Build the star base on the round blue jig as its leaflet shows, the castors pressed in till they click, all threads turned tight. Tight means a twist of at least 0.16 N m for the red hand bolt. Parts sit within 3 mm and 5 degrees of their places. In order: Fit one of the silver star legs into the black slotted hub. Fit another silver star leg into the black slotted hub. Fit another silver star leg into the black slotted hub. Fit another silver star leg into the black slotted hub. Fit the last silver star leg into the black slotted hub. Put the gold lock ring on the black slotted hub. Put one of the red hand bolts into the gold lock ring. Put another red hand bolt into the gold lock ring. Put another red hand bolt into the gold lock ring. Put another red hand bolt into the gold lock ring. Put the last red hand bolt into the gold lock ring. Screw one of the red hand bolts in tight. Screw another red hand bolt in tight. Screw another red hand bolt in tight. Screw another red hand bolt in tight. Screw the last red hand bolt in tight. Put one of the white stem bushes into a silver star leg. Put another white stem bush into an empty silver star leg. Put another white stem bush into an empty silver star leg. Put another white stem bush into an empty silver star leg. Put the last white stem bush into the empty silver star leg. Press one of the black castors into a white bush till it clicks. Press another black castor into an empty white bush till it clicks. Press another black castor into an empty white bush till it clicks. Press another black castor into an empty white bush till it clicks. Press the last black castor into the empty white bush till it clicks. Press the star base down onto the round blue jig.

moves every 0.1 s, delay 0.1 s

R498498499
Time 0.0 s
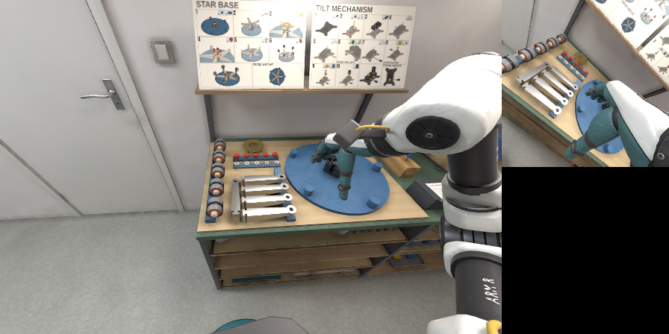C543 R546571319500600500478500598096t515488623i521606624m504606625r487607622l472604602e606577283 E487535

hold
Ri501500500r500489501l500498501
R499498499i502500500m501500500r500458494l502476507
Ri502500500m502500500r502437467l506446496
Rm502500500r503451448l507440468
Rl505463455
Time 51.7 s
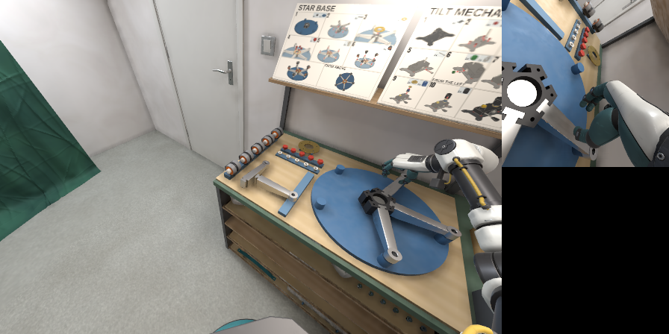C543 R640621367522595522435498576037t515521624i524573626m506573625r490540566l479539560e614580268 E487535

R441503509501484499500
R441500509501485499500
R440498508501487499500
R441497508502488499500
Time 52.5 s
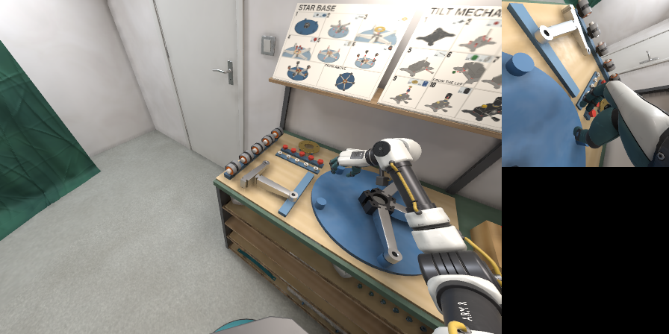C543 R592622376516593533412499548037t515521624i524573626m506573625r490540566l479539560e603596274 E487535

R441498509501495499500
R441498509502497499500
R441497509
R440497509502500500500
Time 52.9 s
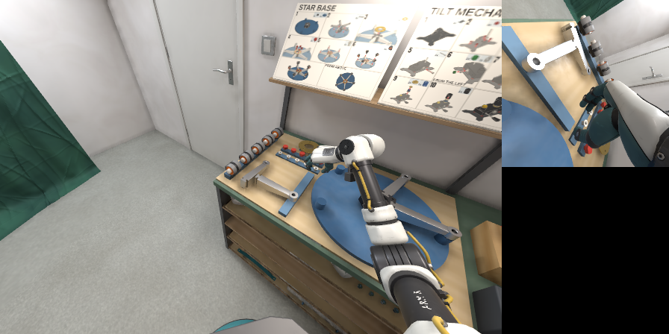C543 R568622381515592535409499542037t515521624i524573626m506573625r490540566l479539560e586607282 E487535

R441498509502501499500
R441499509502502499500
R441498510501504499500
R440498510501505499500
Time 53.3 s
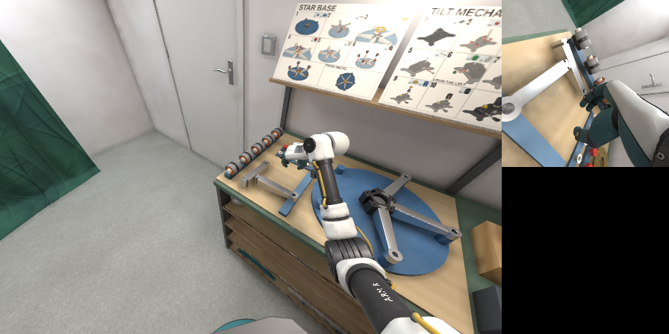C543 R545622385517591537410499544037t515521624i524573626m506573625r490540566l479539560e562613288 E487535

R440494509502506499500
R442489509502508499500
R446487509502509499500
R450491508501509498500
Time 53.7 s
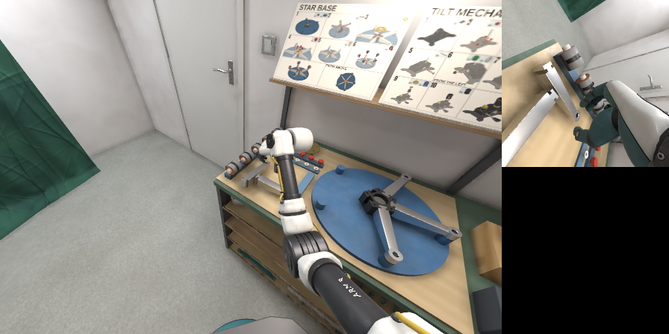C543 R521620389521591536415499553037t515521624i524573626m506573625r490540566l479539560e536613292 E487535

R464505505501506498500
R482523502501503499500
R496534500
R500532499
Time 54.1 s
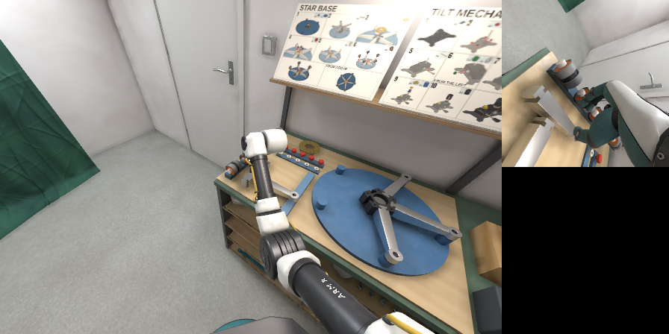C543 R509625392526590535419500559037t515521624i524573626m506573625r490540566l479539560e522610291 E487535

R500520499
R499509498
hold
hold
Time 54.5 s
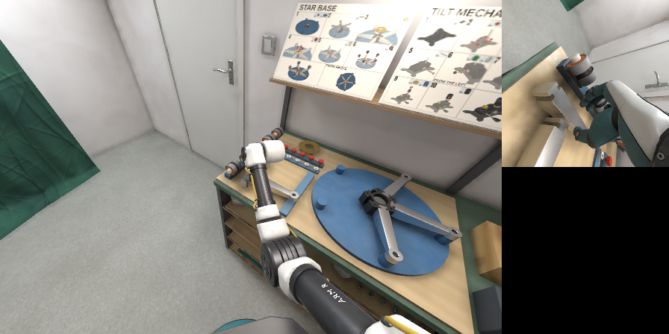C543 R509633392526590536419500559037t515521624i524573626m506573625r490540566l479539560e523613288 E487535

hold
hold
hold
R501498500
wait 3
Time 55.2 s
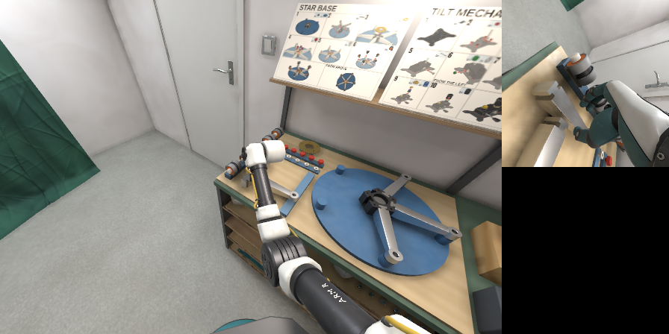C543 R510633392526590536419500559037t515521624i524573626m506573625r490540566l479539560e523613288 E487535

R499504500
R499510501501501500500
R500515501
R500515500
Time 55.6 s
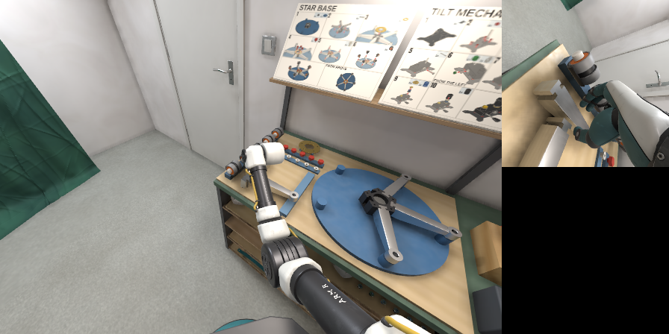C543 R510636393526590536420499560037t515521624i524573626m506573625r490540566l479539560e523613288 E487535

R499514500
R499512499t500499501
R499508498
Rt503498501
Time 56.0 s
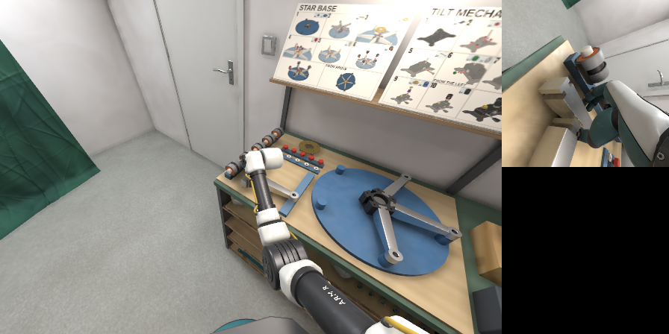C543 R510641393526589537420499560036t511522624i524573626m506573625r490540566l479539560e524614287 E487535

Rt504505501i500493500m500495500
Rt504505500
Rt504506500i500493499m500495500
Rt504501500i500498499m500495500
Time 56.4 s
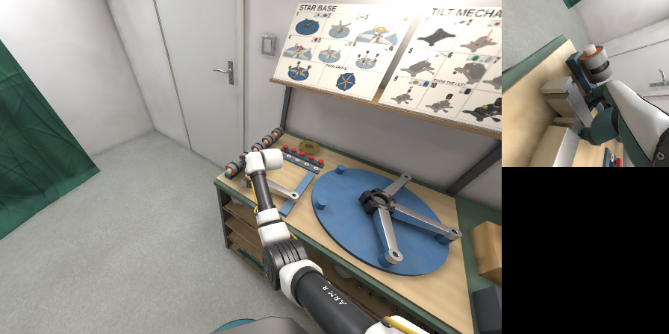C543 R510642393526590536420500560029t512525624i524569626m506569626r490540566l479539560e524614287 E487535

Ri500497499m500499500
Rt504513497i499491498m500495498r500500498l500501499
Rt505525492i498486496m499490495r500500497l500500497
Rt506533488i498482495m499486494r500500497l501500497
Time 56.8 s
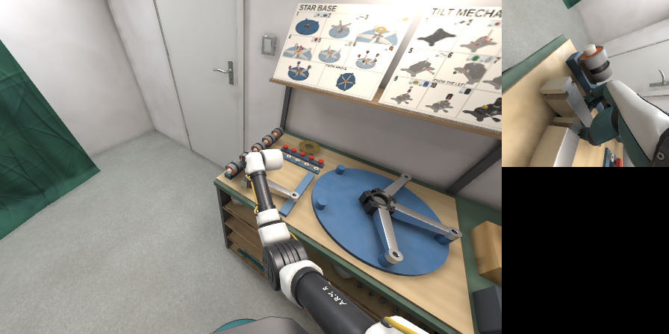C543 R510642393526590536420499560027t512526624i524567626m507567625r490540565l479539559e524615287 E487535

R499493499r500500497l501500497
R499484499t505531489r500500497l501501497
R500471499t505528490i497485495m499488495r500500497
R501461499t505529489i497484495r500500497l500500498
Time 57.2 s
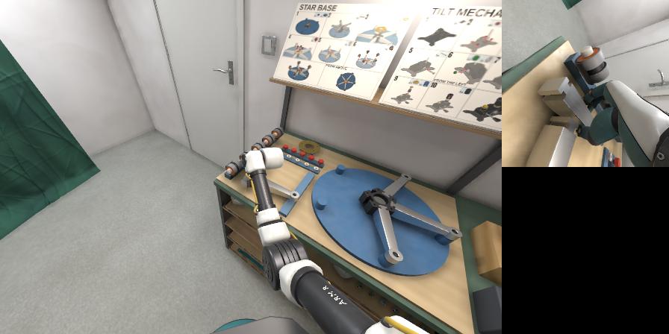C543 R510639392526590536420499560025t512527624i525567626m506567625r490540561l479540555e524614287 E487535

R510459497501496499500t505531488i497483494m499487494r500501497l500500498
R525465492501492499500m500487495l500500498
R541475489501487499500r500501498l500501498
R552486486501484499500
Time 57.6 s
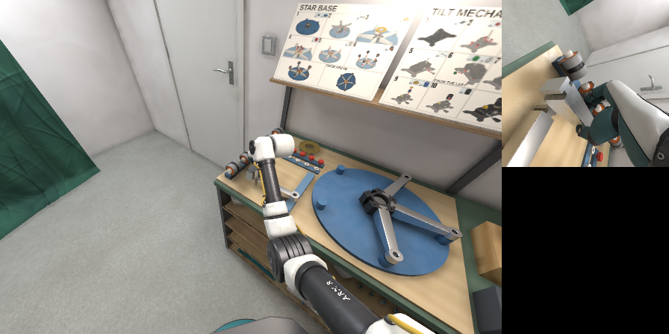C543 R516625391524589539416499554025t512527624i524567626m506567625r490541558l479540552e527613290 E487535

R559493485502482499500r499501498l500501499
R560496484502481499500
R560495484502481499500
R559495484502481499500
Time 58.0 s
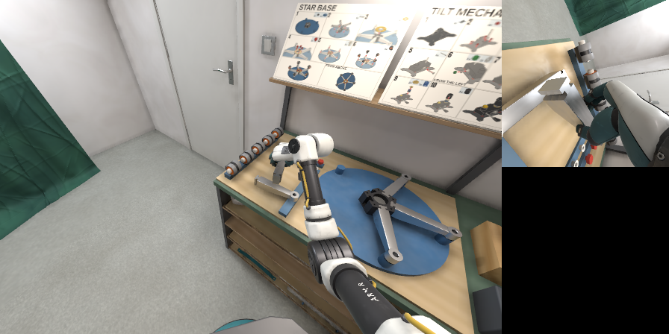C543 R539622386514587546405500531025t512527624i524567626m507567625r490542556l478541551e552615289 E487535

R560495484502481500500
R560495484502481500500
R560494484502481500500
R560494484502481500500
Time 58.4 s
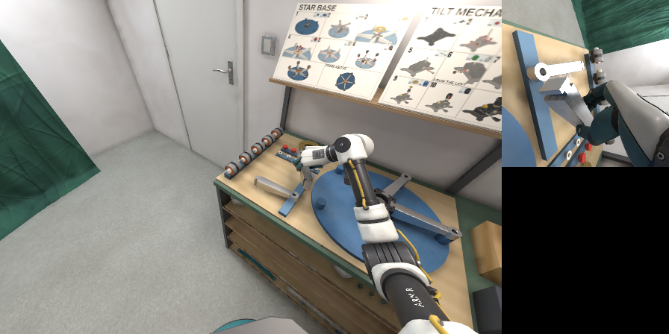C543 R562621380502586551400500504025t512527624i524567626m507567625r490542556l478541551e582608284 E487535

R559494485502481500500
R558494485502482501500
R550495487502484501500
R538495489501488500500
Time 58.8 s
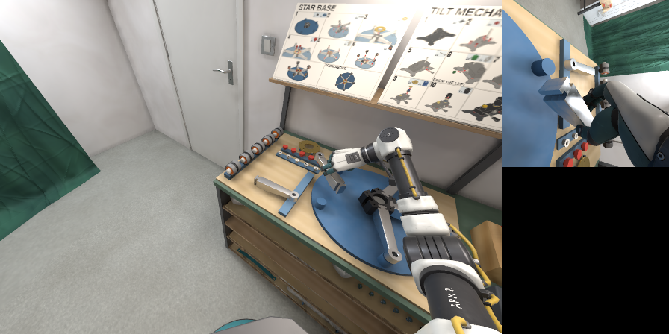C543 R586620374488584552402499478025t512527624i524567626m507567625r490542556l478541551e598595281 E487535

R522496493501492499500
R508497496
R501498498500499500500
hold
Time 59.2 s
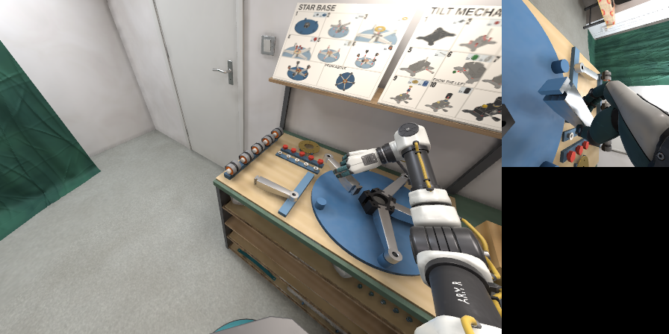C543 R594619372483584552405500469025t512527624i524567626m507567625r490542556l478541551e599589283 E487535

hold
R499498498500500499500
hold
B500497500
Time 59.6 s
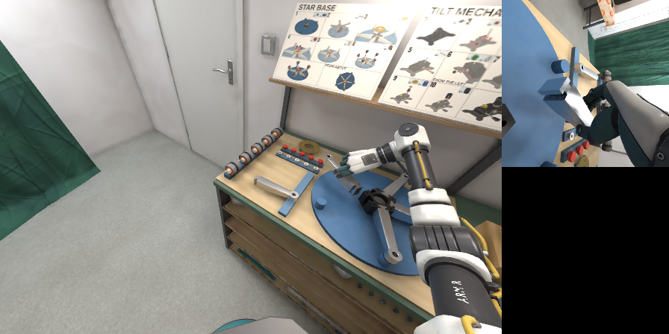C543 R594619372483584552405500469025t512527624i524567626m507567625r490542556l478541551e599589284 E487535

B500488500
B500476500
B499466500
B499460500
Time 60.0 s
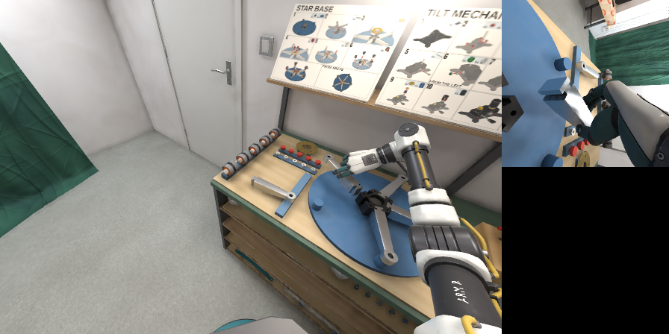C542 R595619372483584552405500469025t512527624i524567626m507567625r490542556l478541551e599589284 E487535

B499460500
R497495498 B500465499
B500476499
B500489500
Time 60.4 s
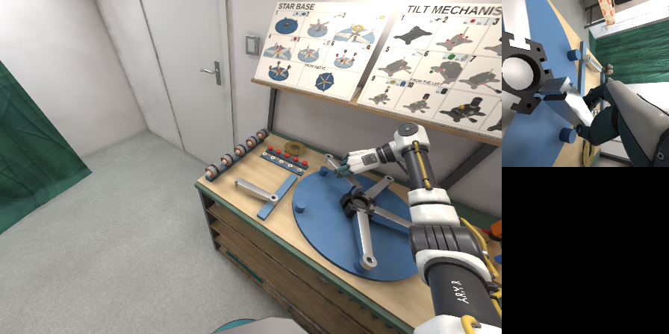C543 R593620372482584552405499469025t512527624i524567626m507567625r490542556l478541551e596589283 E487535

hold
hold
hold
hold
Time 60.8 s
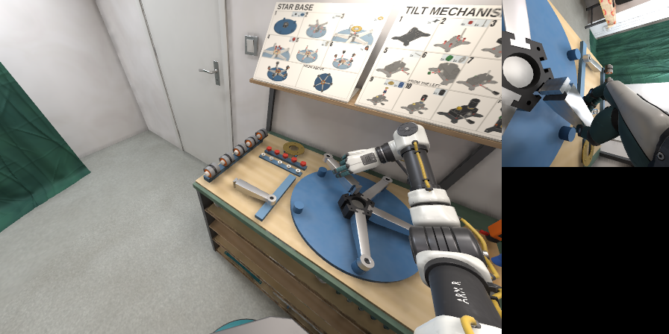C543 R593619372483584552405500469025t512527624i524567626m507567625r490542556l478541551e600589284 E487535

hold
hold
R498497498t504530489r500501499l500501500
hold
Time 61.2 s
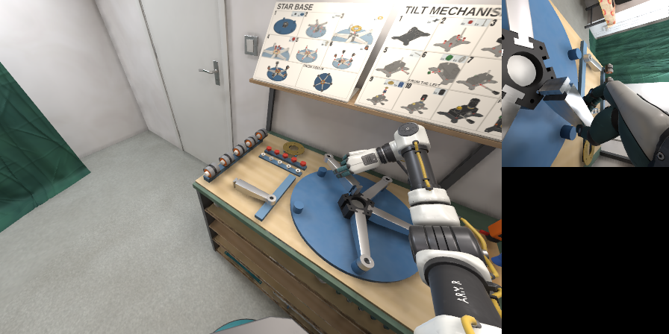C543 R594619372483584552405500469025t512527624i524567626m507567625r490542556l478541551e598589284 E487535

hold
hold
R499499500499501501500
R499500501498502501500
R498501502497503501500
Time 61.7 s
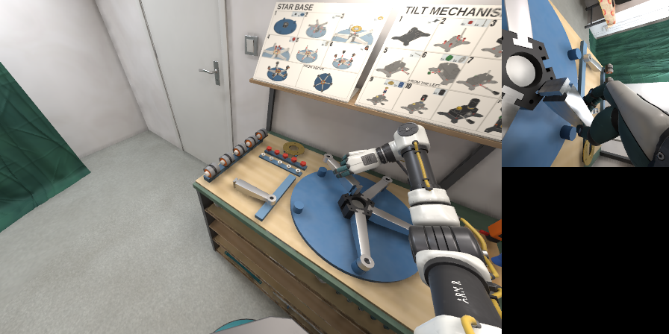C543 R594620372483584551405499469025t512527624i524567626m507567625r490543556l478542551e598589284 E487535

R498501502497503501500
R499501501
R499502499500501500500
R499501498
